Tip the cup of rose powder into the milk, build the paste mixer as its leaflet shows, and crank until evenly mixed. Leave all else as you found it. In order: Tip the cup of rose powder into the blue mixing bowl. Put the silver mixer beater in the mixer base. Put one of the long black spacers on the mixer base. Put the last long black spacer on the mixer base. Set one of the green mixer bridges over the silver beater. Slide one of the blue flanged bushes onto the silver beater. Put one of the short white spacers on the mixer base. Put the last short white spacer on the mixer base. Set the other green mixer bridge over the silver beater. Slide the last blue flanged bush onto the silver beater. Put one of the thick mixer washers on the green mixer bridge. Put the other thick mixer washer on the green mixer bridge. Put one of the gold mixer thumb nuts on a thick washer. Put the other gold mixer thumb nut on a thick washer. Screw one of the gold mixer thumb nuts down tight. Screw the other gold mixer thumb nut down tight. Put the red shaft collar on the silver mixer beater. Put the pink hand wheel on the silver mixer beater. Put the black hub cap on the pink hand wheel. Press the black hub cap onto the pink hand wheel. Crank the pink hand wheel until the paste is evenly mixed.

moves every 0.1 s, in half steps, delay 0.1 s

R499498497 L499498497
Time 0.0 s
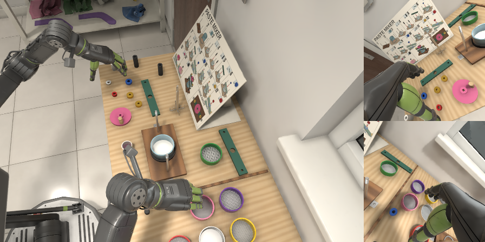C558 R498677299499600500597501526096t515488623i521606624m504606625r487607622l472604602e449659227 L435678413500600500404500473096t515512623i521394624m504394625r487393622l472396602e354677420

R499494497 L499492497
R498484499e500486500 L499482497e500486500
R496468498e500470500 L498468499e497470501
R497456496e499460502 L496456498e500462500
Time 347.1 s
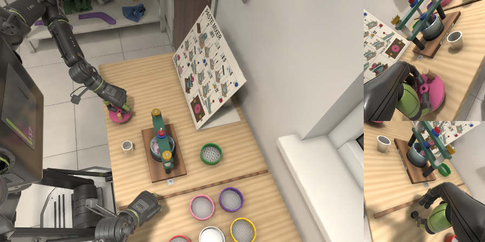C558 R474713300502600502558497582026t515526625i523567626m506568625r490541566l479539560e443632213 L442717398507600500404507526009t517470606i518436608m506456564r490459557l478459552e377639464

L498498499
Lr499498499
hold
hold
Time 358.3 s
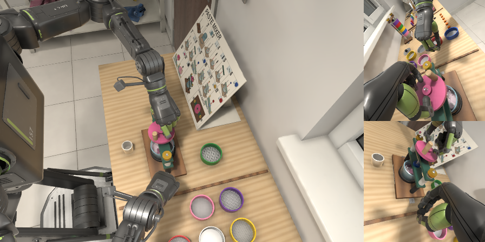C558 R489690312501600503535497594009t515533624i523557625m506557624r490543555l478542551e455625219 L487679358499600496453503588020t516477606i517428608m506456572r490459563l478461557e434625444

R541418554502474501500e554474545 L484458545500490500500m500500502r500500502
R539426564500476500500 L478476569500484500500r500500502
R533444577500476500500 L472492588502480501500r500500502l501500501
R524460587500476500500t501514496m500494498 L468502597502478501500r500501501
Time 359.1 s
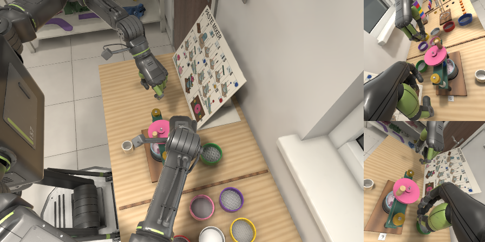C558 R498672344499600503500497600009t514533624i523557625m506557625r490543555l478542551e477620245 L477674392501600498431502573020t516477606i517428608m506456574r490460566l479461559e407622461

R441502559502480499500 L467506599502476501500
R452508541500486500500 L468506597502476501500
R472508521500492500500 L471504592502478501500
R488508505 L474504582502480501500
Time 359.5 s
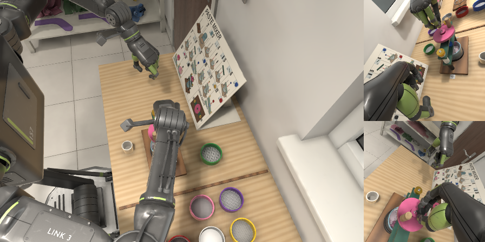C558 R486673357499600503486497599009t514533624i523557625m506557625r490543555l478542551e482620257 L470676414501600499419502559020t516477606i517428608m506456574r490460566l479461559e387621466

R496504499 L482502559502486501500
R497500497502500501500 L489500534502492501500
R499498498 L494498515502496501500
L497498503
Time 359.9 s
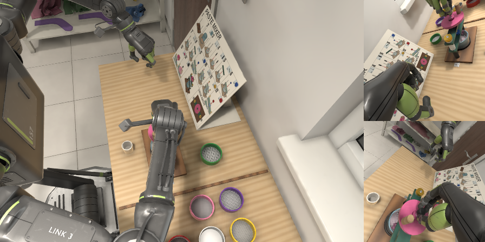C558 R486674357499600504485496599009t514533624i523557625m506557625r490543555l478542551e482621257 L466677426501600500414501551020t516477606i517428608m506456574r490460566l479461559e376620467

hold
hold
hold
hold
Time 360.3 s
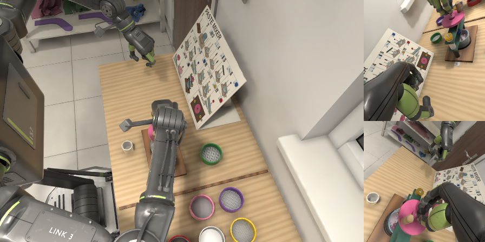C558 R486674357499600504485496599009t514533624i523557625m506557625r490543555l478542551e482621258 L466677427501600500414501551020t516477606i517428608m506456574r490460566l479461559e376620467

R497498495 L500496494
hold
hold
Rt503514496m500494497
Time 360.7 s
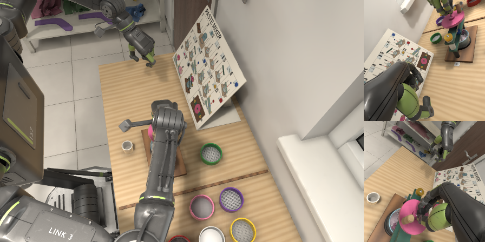C558 R486674357499600504485496599009t514533624i523557625m506557625r490543555l478542551e482621257 L466677426501600500414501551020t516477606i517428608m506456574r490460566l479461559e376620467

hold
hold
hold
hold
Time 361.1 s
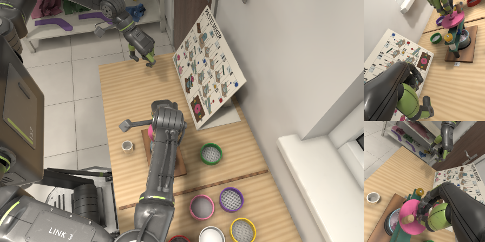C558 R486674357499600504485496599009t516533625i523557625m506556624r490543555l478542551e482621257 L466677426501600500414501551020t516477606i517428608m506456574r490460566l479461559e376620467

hold
hold
hold
hold
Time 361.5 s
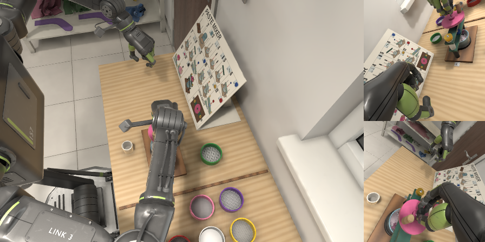C558 R486674357499600504485496599009t516533625i523557625m506556624r490543555l478542551e482621257 L466677426501600500414501551020t516477606i517428608m506456574r490460566l479461559e376620467

hold
hold
hold
Rt500514496m500496498
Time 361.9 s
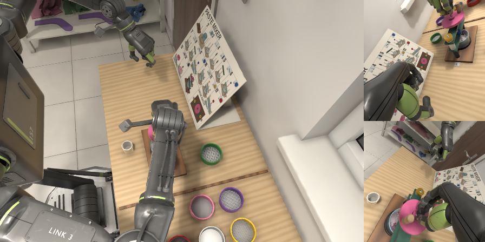C558 R486674357499600504485496599009t516533625i523557625m506556624r490543555l478542551e482621257 L466677426501600500414501551020t516477606i517428608m506456574r490460566l479461559e376620467

hold
hold
hold
hold
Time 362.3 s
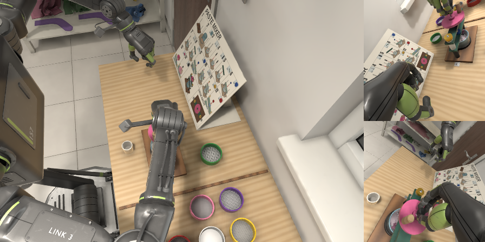C558 R486674357499600504485496599009t514533625i523557625m506557624r490543555l478542551e482621257 L466677426501600500414501551020t516477606i517428608m506456574r490460566l479461559e376620467

hold
hold
hold
hold
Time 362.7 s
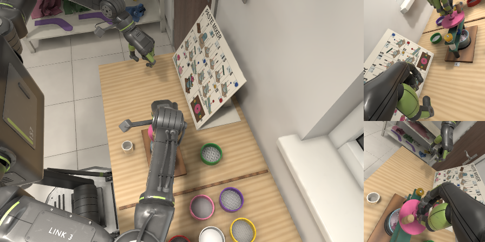C558 R486674357499600504485496599009t514533625i523557625m506557624r490543555l478542551e482621257 L466677426501600500414501551020t516477606i517428608m506456574r490460566l479461559e376620467

hold
hold
hold
hold
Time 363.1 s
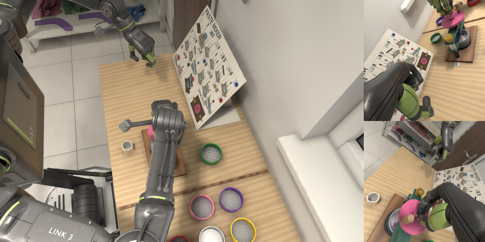C558 R486674357499600504485496599009t514533625i523557625m506557624r490543555l478542551e482621257 L466677426501600500414501551020t516477606i517428608m506456574r490460566l479461559e376620467

hold
Rt502514496
hold
hold
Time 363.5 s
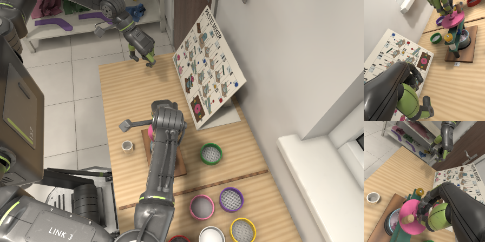C558 R486674357499600504485496599009t515533625i523557625m506557624r490543555l478542551e482621257 L466677426501600500414501551020t516477606i517428608m506456574r490460566l479461559e376620467

R499502498
R501504498
R501506498
R501506498502500501500
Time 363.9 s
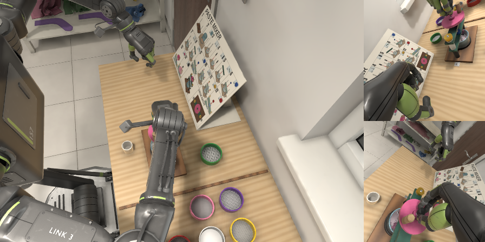C558 R486675357499600504485496599009t515533625i523557625m506557624r490543555l478542551e482622257 L466677426501600500414501551020t516477606i517428608m506456574r490460566l479461559e376620467

R499506498
R499506496
R499508496
R499508498
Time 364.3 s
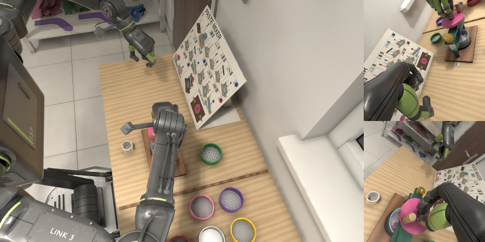C558 R486677357499600504485495599009t515533625i523557625m506557624r490543555l478542551e482623257 L466677426501600500414501551020t516477606i517428608m506456574r490460566l479461559e376620467

R499506498
R499502498
hold
hold
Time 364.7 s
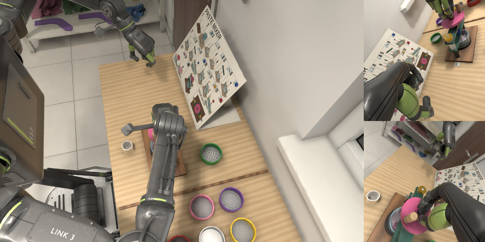C558 R486678357499600504485496599009t515533625i523557625m506557624r490543555l478542551e482624257 L466677426501600500414501551020t516477606i517428608m506456574r490460566l479461559e376620467

hold
hold
hold
hold
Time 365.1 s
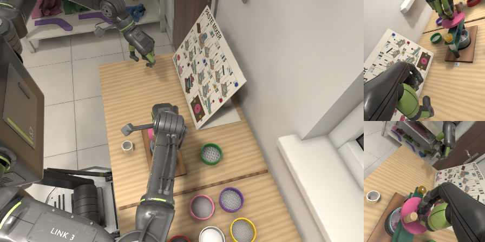C558 R486678357499600504485496599009t515533625i523557625m506557624r490543555l478542551e482624257 L466677426501600500414501551020t516477606i517428608m506456574r490460566l479461559e376620467

hold
hold
hold
hold
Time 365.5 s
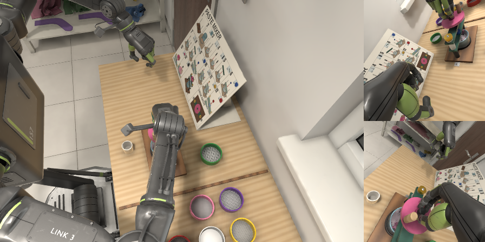C558 R486678357499600504485496599009t515533625i523557625m506557624r490543555l478542551e482624257 L466677426501600500414501551020t516477606i517428608m506456574r490460566l479461559e376620467

hold
hold
hold
hold
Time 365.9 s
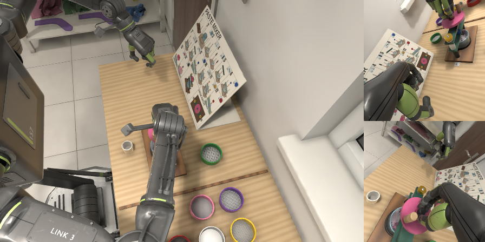C558 R486678357499600504485496599009t515533625i523557625m506557624r490543555l478542551e482624257 L466677426501600500414501551020t516477606i517428608m506456574r490460566l479461559e376620467

hold
Rt503514495i498491496m500496499
hold
hold
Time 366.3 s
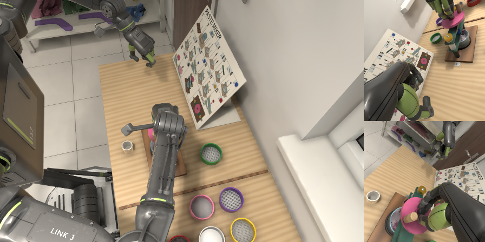C558 R486678357499600504485496599009t515533624i523558625m506557625r490543555l478542551e482624257 L466677426501600500414501551020t516477606i517428608m506456574r490460566l479461559e376620467

hold
hold
hold
hold
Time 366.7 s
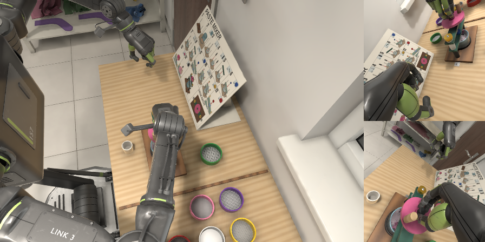C558 R486678357499600504485496599009t516533624i523558625m506557625r490543555l478542551e482624257 L466677426501600500414501551020t516477606i517428608m506456574r490460566l479461559e376620467

hold
hold
hold
Rt501514496
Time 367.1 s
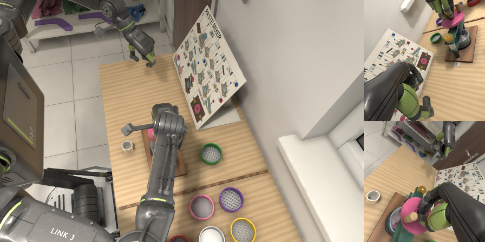C558 R486678357499600504485496599009t516533624i523558625m506557625r490543555l478542551e482624257 L466677426501600500414501551020t516477606i517428608m506456574r490460566l479461559e376620467

hold
hold
hold
hold
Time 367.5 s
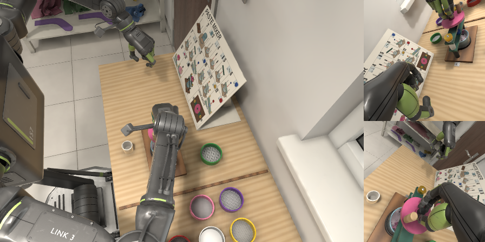C558 R486678357499600504485496599009t515533624i523558625m506557625r490543555l478542551e482624257 L466677426501600500414501551020t516477606i517428608m506456574r490460566l479461559e376620467

hold
hold
hold
hold
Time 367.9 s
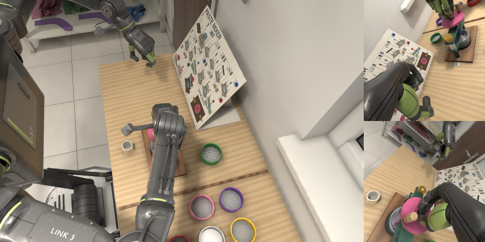C558 R486678357499600504485496599009t515533624i523558625m506557625r490543555l478542551e482624257 L466677426501600500414501551020t516477606i517428608m506456574r490460566l479461559e376620467

hold
hold
hold
hold
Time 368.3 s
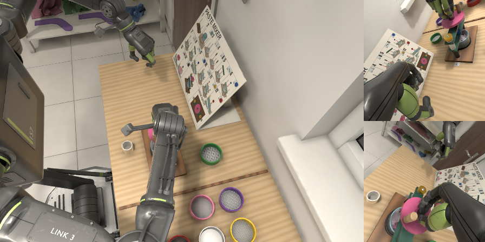C558 R486678357499600504485496599009t515533624i523558625m506557625r490543555l478542551e482624257 L466677426501600500414501551020t516477606i517428608m506456574r490460566l479461559e376620467

hold
hold
hold
hold
